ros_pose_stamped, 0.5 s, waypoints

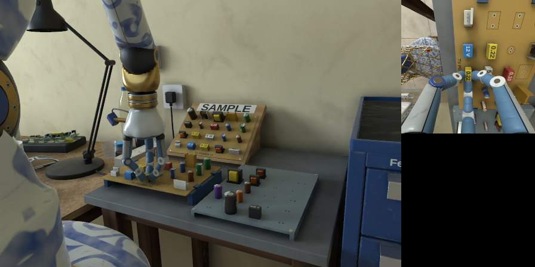R 466 170 36, 1 4 -100, 87 -48 -1, 8, tips 0 -13 147, 12 7 147, -9 5 146. Base. Camera -13 -245 277, 84 49 -24, 49 -87 -5
pose: {position: {x: 0.4662, y: 0.1701, z: 0.0355}, orientation: {x: -0.861, y: -0.508, z: -0.015, w: 0.014}}
gripper: {position: 0.0085}
thumb: {thumb_x: 0.0000, thumb_y: -0.0131, thumb_z: 0.1472}
index: {index_x: 0.0115, index_y: 0.0072, index_z: 0.1475}
middle: {middle_x: -0.0087, middle_y: 0.0049, middle_z: 0.1462}
base: {forward: 0.0000, left: 0.0000, turn_left: 0.000}

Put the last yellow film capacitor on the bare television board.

pose: {position: {x: 0.4663, y: 0.1703, z: 0.0354}, orientation: {x: -0.861, y: -0.508, z: -0.015, w: 0.014}}
gripper: {position: 0.0189}
thumb: {thumb_x: 0.0000, thumb_y: -0.0204, thumb_z: 0.1468}
index: {index_x: 0.0172, index_y: 0.0106, index_z: 0.1471}
middle: {middle_x: -0.0148, middle_y: 0.0089, middle_z: 0.1463}
base: {forward: 0.0001, left: 0.0000, turn_left: 0.000}
